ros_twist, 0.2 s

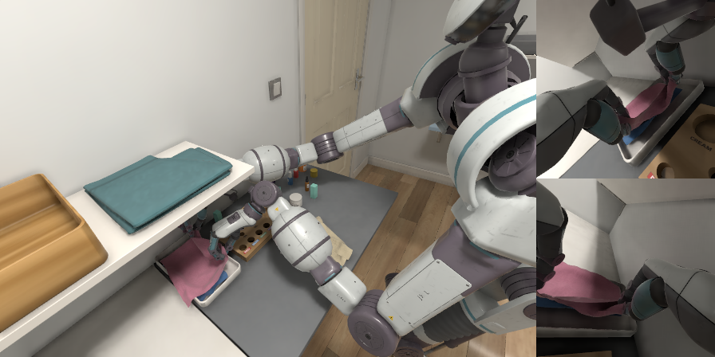R 867 70 88, 21 22 -95, 67 67 30, 0, tips 18 49 153, 31 60 154, 5 61 155. L 708 133 90, 22 22 -95, -67 -68 -31, 0, tips 22 -53 150, 29 -69 153, 6 -68 152. Base. Camera 352 606 755, 28 -78 -57, -96 -27 -9

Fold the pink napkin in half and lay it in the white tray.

right_twist: {linear: {x: 0.000, y: 0.000, z: 0.000}, angular: {x: 0.00, y: 0.00, z: 0.00}}
right_gripper: {position: 0.000}
right_thumb: {thumb_x: 0.000, thumb_y: 0.000, thumb_z: 0.000}
right_index: {index_x: 0.000, index_y: 0.000, index_z: 0.000}
right_middle: {middle_x: 0.000, middle_y: 0.000, middle_z: 0.000}
left_twist: {linear: {x: -0.008, y: -0.012, z: 0.010}, angular: {x: 0.04, y: -0.01, z: 0.00}}
left_gripper: {position: 0.000}
left_thumb: {thumb_x: 0.000, thumb_y: 0.000, thumb_z: 0.000}
left_index: {index_x: 0.000, index_y: 0.000, index_z: 0.000}
left_middle: {middle_x: 0.000, middle_y: 0.000, middle_z: 0.000}
cmd_vel: {linear: {x: 0.000, y: 0.000}, angular: {z: 0.00}}
